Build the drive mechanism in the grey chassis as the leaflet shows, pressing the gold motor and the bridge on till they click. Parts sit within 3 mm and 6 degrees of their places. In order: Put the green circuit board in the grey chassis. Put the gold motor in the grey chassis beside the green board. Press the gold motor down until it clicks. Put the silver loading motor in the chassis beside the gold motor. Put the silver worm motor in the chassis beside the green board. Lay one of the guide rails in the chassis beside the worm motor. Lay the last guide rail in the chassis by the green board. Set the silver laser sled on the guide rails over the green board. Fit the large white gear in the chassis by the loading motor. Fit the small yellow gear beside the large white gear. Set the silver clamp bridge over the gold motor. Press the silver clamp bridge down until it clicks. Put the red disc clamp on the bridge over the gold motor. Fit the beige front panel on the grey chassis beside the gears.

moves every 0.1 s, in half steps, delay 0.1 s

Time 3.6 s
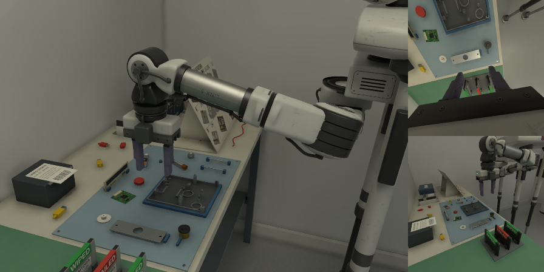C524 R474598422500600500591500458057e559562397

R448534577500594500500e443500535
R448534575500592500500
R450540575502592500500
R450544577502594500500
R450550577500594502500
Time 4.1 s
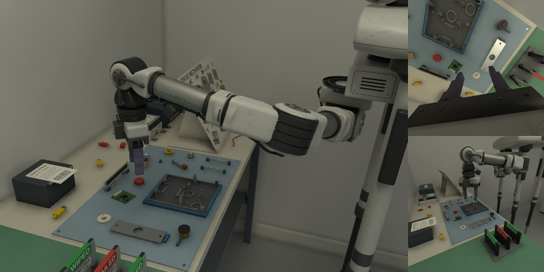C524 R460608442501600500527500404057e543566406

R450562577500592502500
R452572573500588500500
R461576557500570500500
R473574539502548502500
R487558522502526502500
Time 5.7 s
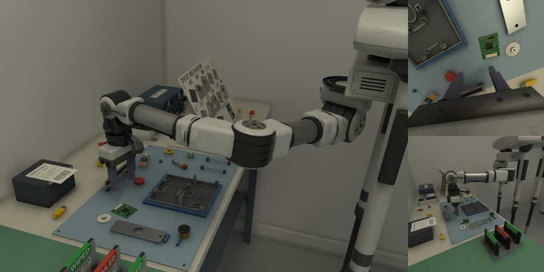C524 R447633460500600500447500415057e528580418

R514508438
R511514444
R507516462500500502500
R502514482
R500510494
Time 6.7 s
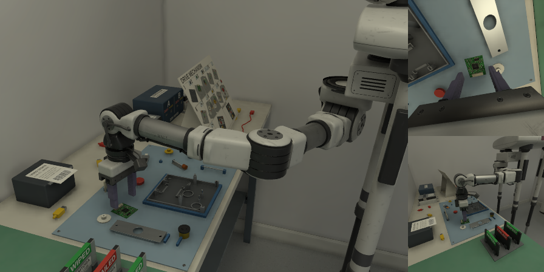C524 R450636445498600500448499415057e534582410

R500536500
R498530502
R498522502502500500500
R500514500
hold
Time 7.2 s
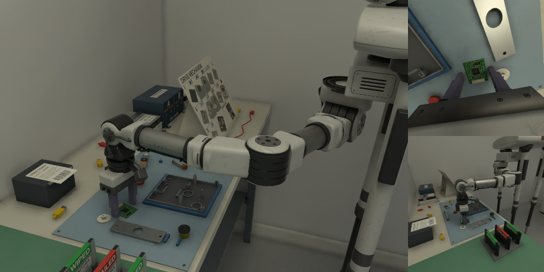C524 R450644445499600500448500414057e534586410

hold
R500502500500500500485
hold
hold
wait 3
R500500500
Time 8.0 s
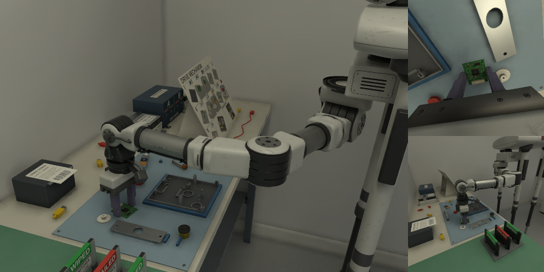C524 R450644445499600501448500414046e535586410

R500490500500500500496
R504478502500498500500
R520466515500496500500
R539460529500492500500
R563466546500486500500e527488477
R579478558500482500500
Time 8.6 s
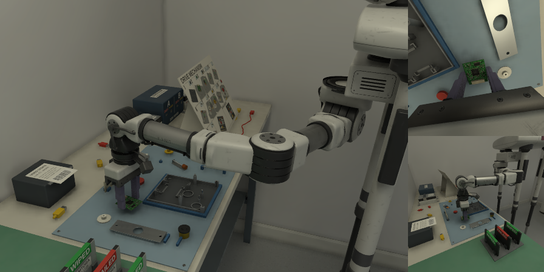C524 R454638448498600500451499413046e537583408

R586490564500482498500
R584498564500482498500
R573506556502484498500
R557510543502488498500
R537514527
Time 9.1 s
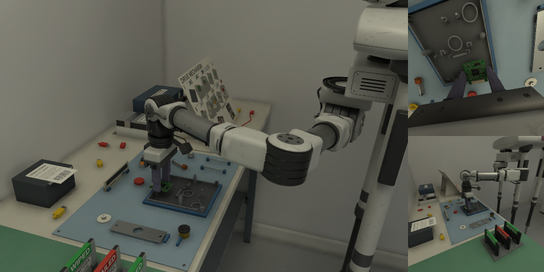C524 R475635464498600500465499406046e543581403

R520514515500496500500
R506508506
hold
hold
R500512500
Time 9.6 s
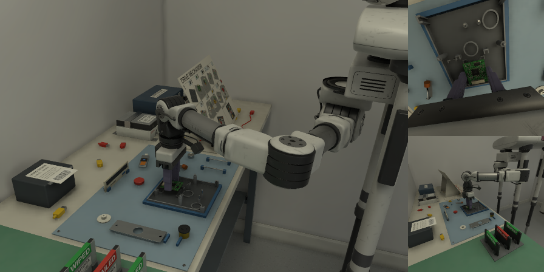C524 R480638468499600500469500405046e544582402

R500524500500502500500
R500522500
R500514500
R500508500
R500508500
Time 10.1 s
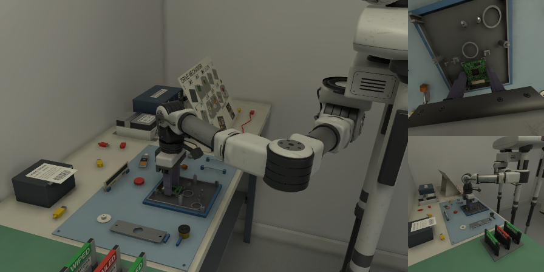C524 R480642468499600500468500405046e544584402

hold
hold
R500502500500500500510
R500502500500500500508
hold
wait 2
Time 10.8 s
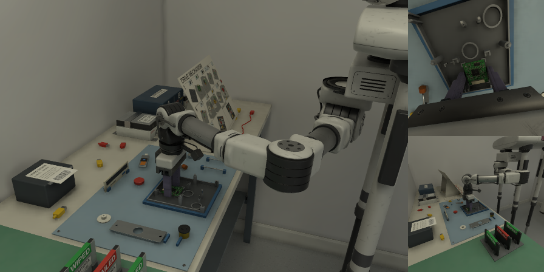C524 R480643468499600500468500405054e544584402

hold
R500498500
R500486498
R502472490500502500500
R507458464500512500500
R516454434500522500500
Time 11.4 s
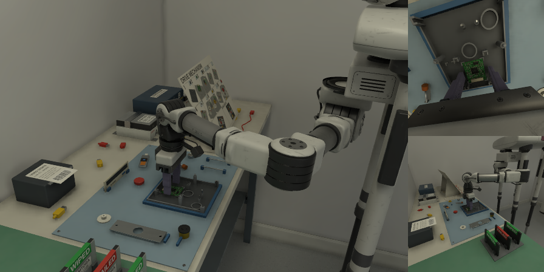C524 R481639467498600500466500406054e544583402

R522460405500530500500e569492458
R527472385500536500500e579502456
R529484375500540500500e585508458
R529496377498540500500
R527506391498536498500
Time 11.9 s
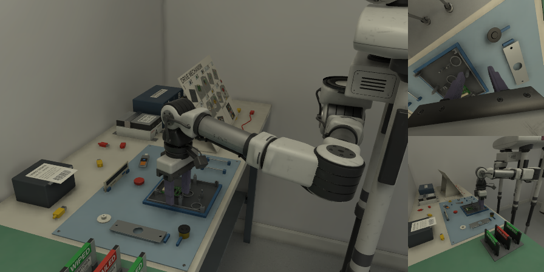C524 R487631439498600501439499421054e563581392

R520512408498530498500
R514516440500520500500
R507518468500510500500
R502512488
hold
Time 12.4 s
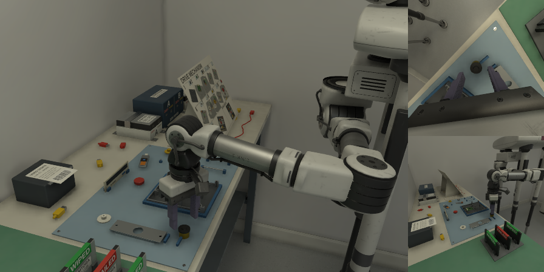C524 R491634421499600500425499434054e575584387

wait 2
R500510500500500500487
R502520500
R502522500
R500520500
R500514500
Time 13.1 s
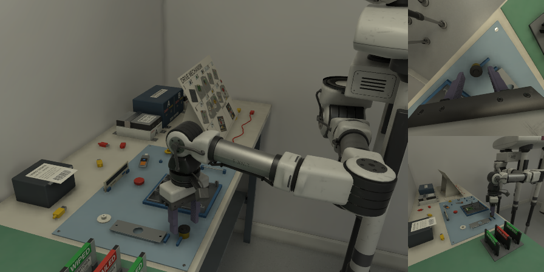C524 R492638421499600500425499434054e576586387

R500508500
R500504500
hold
hold
hold
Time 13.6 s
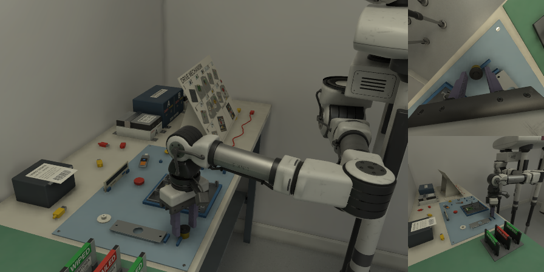C524 R491640421499600500425499434041e576587387

R500500500498500500484
hold
hold
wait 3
R500492500500500500494
R500478500
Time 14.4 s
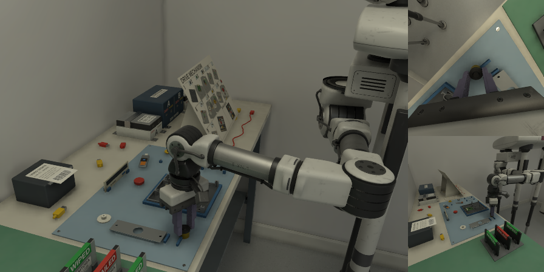C524 R491640421499600499425499434029e576587387

R500464516500508500500
R501458546500522500500
R502460580500538500500
R503468606500550500500
R503480618500556500500
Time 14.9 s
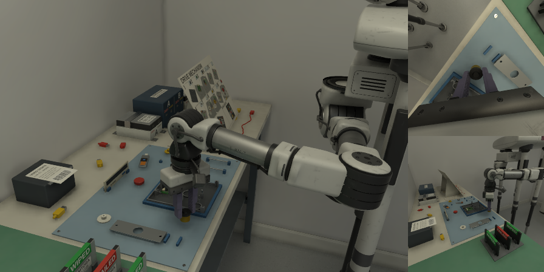C524 R492633427499600499418499442029e572582388

R503492622500558498500
R503508614500552498500e429510530
R502526594500544500500
R500536562502530500500
R499534530502514500500
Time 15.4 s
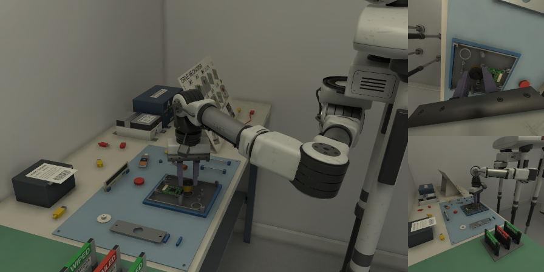C524 R492630458499600499401499488029e555582395

R502524510500504500500
R500510504
hold
hold
hold
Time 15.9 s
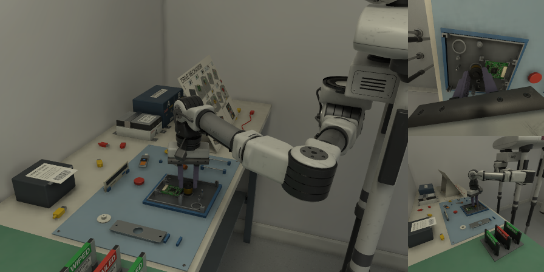C524 R492637464499600499400499498029e553585396

R500504498502500500500
R500506498
R500510500
R500510500
R500510500
R500506500
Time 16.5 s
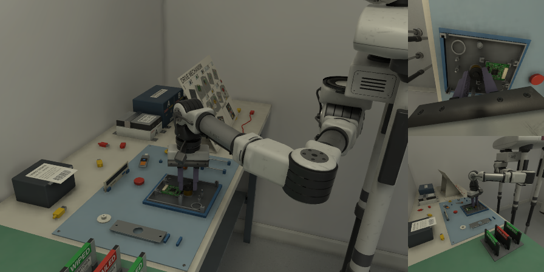C524 R492639464499600500400499498029e553586396

R500506500
hold
hold
R500506500500500500510
R500506500500500500508
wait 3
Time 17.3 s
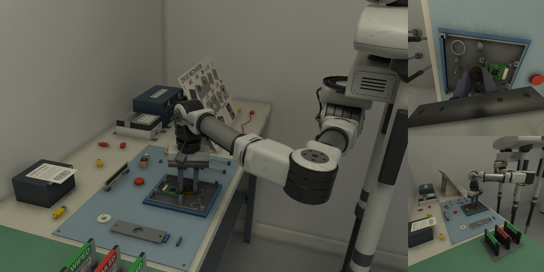C524 R492639464498600500400499498029e553586396

hold
R500494500
R500484500
R500482500
R500488500
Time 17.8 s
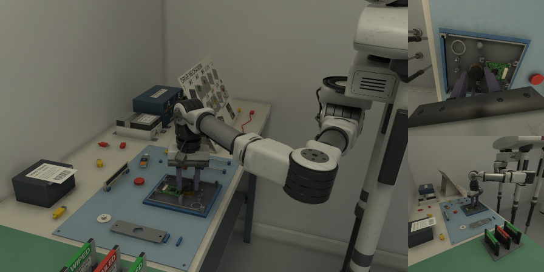C524 R492638464499600500400499498037e553586396

hold
hold
R500500500
hold
hold
R500500500500500500482
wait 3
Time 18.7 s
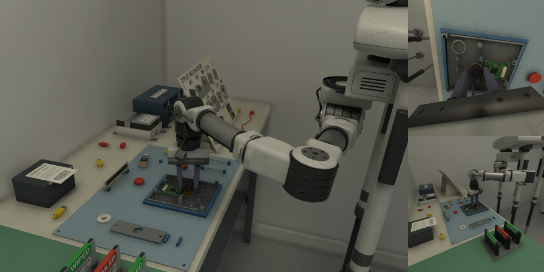C524 R492637464499600500400499498027e553585396

hold
hold
R500504500
R500510500
R500516500
R500522500
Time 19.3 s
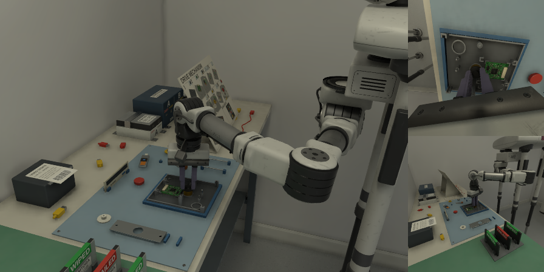C524 R492637464499600500400499498019e553585396

R500530500
R500536500
R500536500
hold
hold
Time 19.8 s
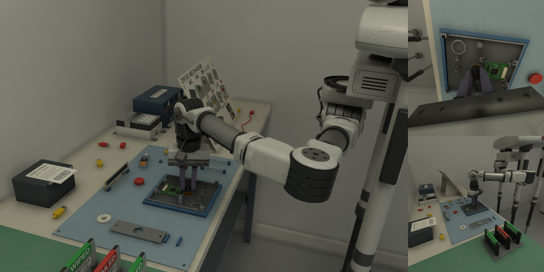C524 R492638464499600500400499498019e553586396

R500522500500500500516
R500504500
R500472504500502500500
R502442514500506502500
R503442552500518502500
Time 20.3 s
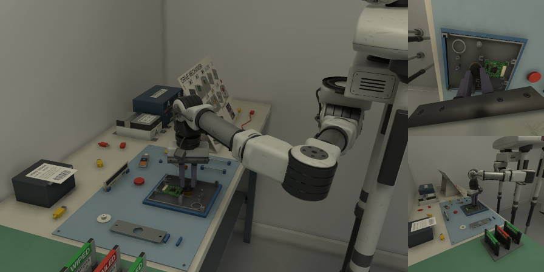C524 R492634464499600500400499499025e553584396

R502468594500532500500
R499490616498540500500
R501498618498540500500
R503504618500540500500
R501510618502540500500e424510582
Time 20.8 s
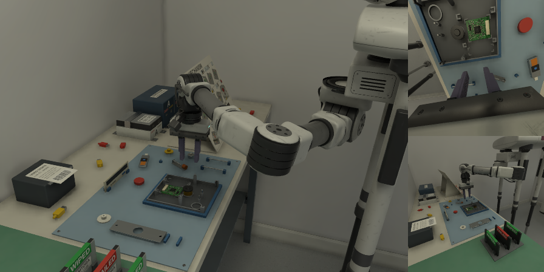C524 R493628490499600499404499529035e537578409

R501518616500540500500
R501522612500538500500
R502526594500532500500
R502530574502524500500
R499528546502514500500
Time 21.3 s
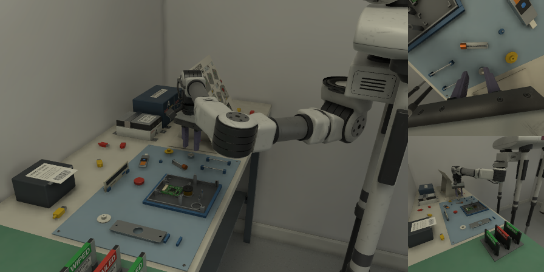C524 R493632517499600499418500557035e519580430

R499524522500508500500
hold
hold
hold
hold
R498512500
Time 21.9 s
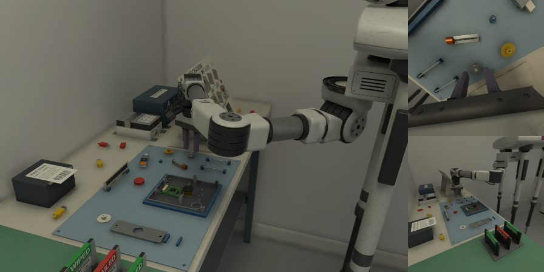C524 R493637523499600500422500563035e516583436

R498522500
R500526500
R500522500500500502500
R500516500
R500510500
